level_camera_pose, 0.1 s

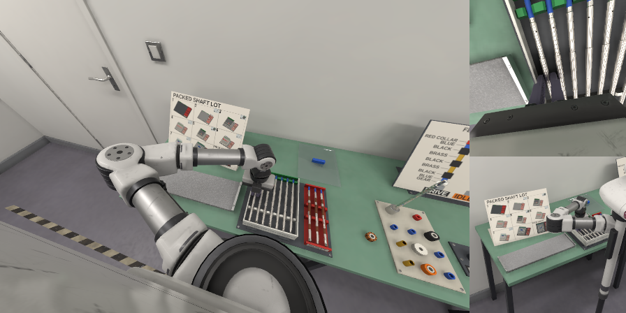R 86 585 316, 0 100 0, 96 0 -28, 12. Base. Head 16 49. Camera 1438, 0 75 66, 100 0 0
R522646329500600500596500472012 B500500500 E500500

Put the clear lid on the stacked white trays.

R522645329500600500596500472012
